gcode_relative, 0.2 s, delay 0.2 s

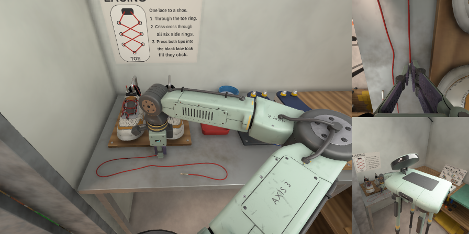R 592 -74 23, 0 0 -100, 97 -25 0, 5. Base. Head -17 41. Camera 236 -25 517, 72 -22 -66, -29 -96 0

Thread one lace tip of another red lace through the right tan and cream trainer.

G91 G1 X0.0 Y0.0 Z0.0 A0.1 B-0.1 C-0.3 S0.0
